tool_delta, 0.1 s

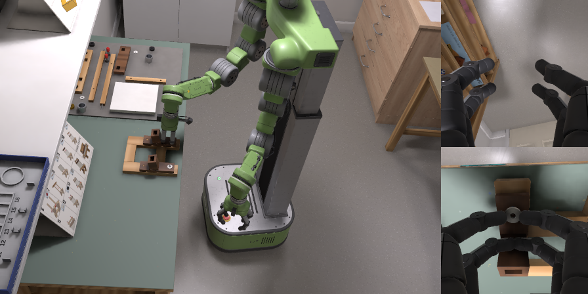R -70 1528 1347, -6 100 1, -1 1 -100, 13, tips 19 -15 131, 18 13 131, -18 6 130, -18 -6 130. L 202 1540 968, 1 100 0, 94 -1 -33, 50, tips 18 33 146, 18 -33 147, -18 -33 147, -18 33 147. Base. Camera 1579, 7 76 65, 100 -10 0

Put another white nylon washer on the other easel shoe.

R499499502500500500487t500504498i500494497m500496498r500504498 L500500500500500500501t500501500i500499500m500499500r500500500 B500500500
